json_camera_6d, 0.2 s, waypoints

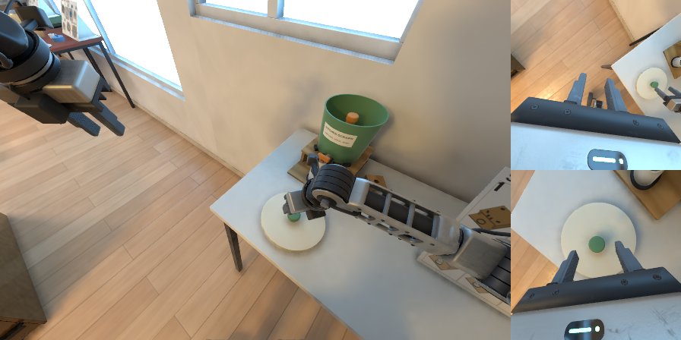R 122 102 545, -8 36 93, 97 -18 15, 68. L -269 -75 351, 0 36 93, 100 -1 0, 35. Base. Head 0 49. Camera 581, 0 -66 -75
{"right": {"position": [0.122, 0.102, 0.545], "rotation": [-0.221, -0.916, 0.335, 0.972, -0.179, 0.152], "gripper": 0.068}, "left": {"position": [-0.269, -0.075, 0.351], "rotation": [-0.007, -0.933, 0.361, 1.000, -0.005, 0.004], "gripper": 0.035}, "base": [0.000, 0.000, 0.000], "head": [0.000, 0.850]}

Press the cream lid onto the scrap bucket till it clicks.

{"right": {"position": [0.121, 0.110, 0.556], "rotation": [-0.226, -0.916, 0.332, 0.970, -0.180, 0.164], "gripper": 0.068}, "left": {"position": [-0.269, -0.075, 0.351], "rotation": [-0.007, -0.933, 0.361, 1.000, -0.005, 0.004], "gripper": 0.035}, "base": [0.000, 0.000, 0.000], "head": [0.002, 0.850]}
